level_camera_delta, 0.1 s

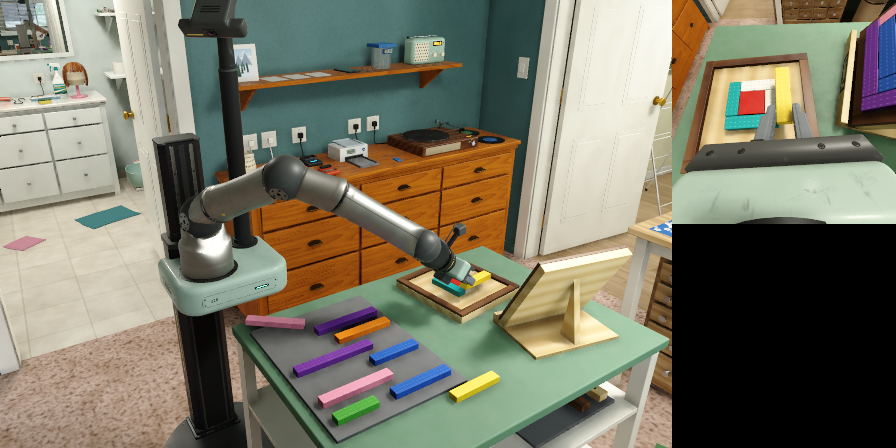R 331 701 1255, 59 66 47, 62 0 -79, 23. Base. Camera 783, -1 40 92, 100 2 0

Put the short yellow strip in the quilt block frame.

R503512501500500500489
